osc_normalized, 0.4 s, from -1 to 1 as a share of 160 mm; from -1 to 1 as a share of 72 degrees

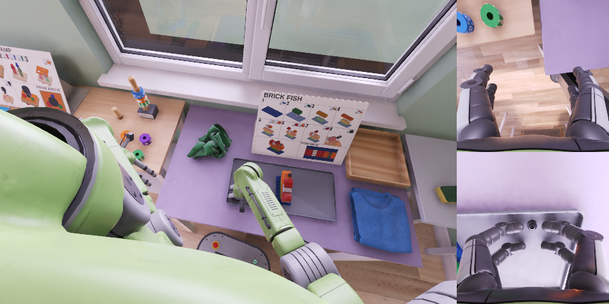R 342 49 4, 0 0 -100, -19 98 0, 25, tips 18 -20 130, 18 21 130, -18 20 130, -18 -20 131. L 234 445 196, 0 0 -100, 0 -100 0, 126, tips 18 74 147, 18 -74 147, -18 -74 147, -18 74 147. Base. Camera 91 24 892, 43 16 -89, 35 -94 0

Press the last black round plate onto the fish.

[0.000, 0.000, 0.000, 0.000, 0.000, 0.000, 0.78, 0.000, 0.037, 0.000, 0.000, -0.032, 0.000, 0.000, -0.028, 0.004, 0.000, 0.028, 0.004, 0.000, 0.000, 0.000, 0.000, 0.000, 0.000, -1.00, 0.000, 0.000, 0.000, 0.000, 0.000, 0.000, 0.000, 0.000, 0.000, 0.000, 0.000, 0.000, 0.000, 0.000, 0.000]
